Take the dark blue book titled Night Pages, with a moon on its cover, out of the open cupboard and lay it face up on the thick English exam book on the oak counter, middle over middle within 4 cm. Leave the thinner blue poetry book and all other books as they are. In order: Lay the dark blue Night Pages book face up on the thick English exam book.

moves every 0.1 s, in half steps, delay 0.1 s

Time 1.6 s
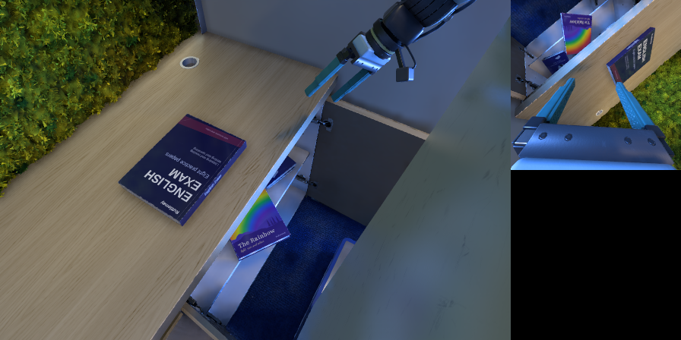C557 R537623379438579503424442470080e604502329

R533556553495528524500
R533560555495528524500
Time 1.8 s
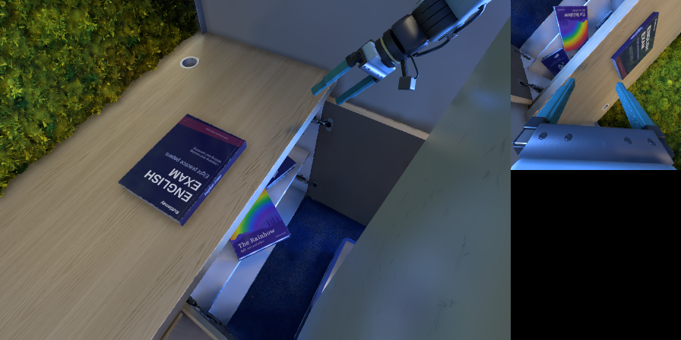C557 R540628383434575507426437477080e604503334

R535566557497528524500
R535568557499528524500
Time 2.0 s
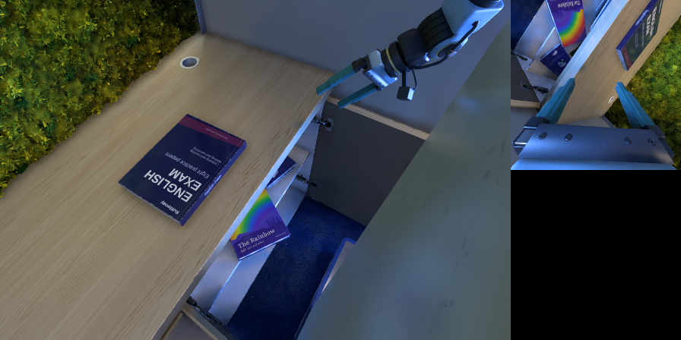C557 R544637390427567514431428488080e602510352

R527552542500520518500
hold
